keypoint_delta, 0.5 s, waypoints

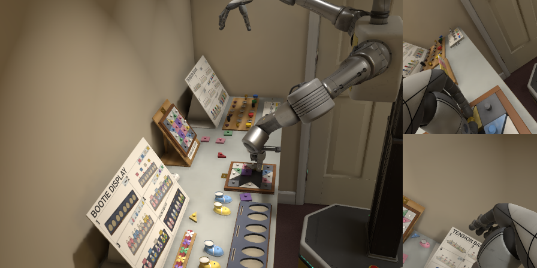R 126 361 1646, -5 100 2, -94 -5 33, 104, tips 9 -10 133, 25 112 135, 7 113 135, -11 113 131. L 189 860 1286, 1 100 6, -16 6 -98, 1, tips 18 -38 123, 19 -63 125, 7 -48 75, -11 -45 66. Camera 880, -3 47 88, 100 6 0

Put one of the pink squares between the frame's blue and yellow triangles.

R500500500 L500489501498501490500500508t499507500i499492500m500500500r500500501
